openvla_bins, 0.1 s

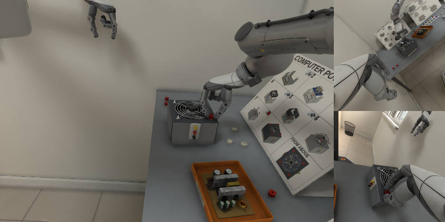R 141 7 660, -9 86 51, -81 -36 46, 10, tips 16 36 134, 25 62 135, 7 62 135, -11 44 68. L -236 -289 794, -6 86 50, -99 -10 5, 31, tips 13 -18 134, 16 -84 136, 7 -47 80, -11 -43 71. Base. Camera 438, 7 -86 -50

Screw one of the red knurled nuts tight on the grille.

127 128 128 126 156 144 0 128 128 128 128 128 128 128 128 128 128 128 127 128 128 128 128 128 128 77 128 128 128 128 128 128 128 128 128 128 128 128 128 128 128
